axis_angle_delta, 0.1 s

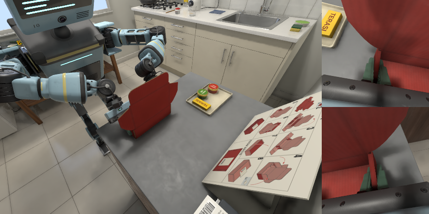R 669 -21 29, 67 -2 -75, 1 -100 4, 10. L 673 189 39, 67 1 -74, -1 -100 -2, 9. Base. Camera 1047 -163 532, -55 46 -70, 68 73 -5

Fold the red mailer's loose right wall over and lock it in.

right position: 0.2 0.4 0.0; rotation: -0.95 -0.16 0.28 1.2; gripper: 0.7
left position: 0.0 0.4 0.1; rotation: 0.00 0.00 1.00 0.5; gripper: 0.0
base: 0.0 0.0 0.0
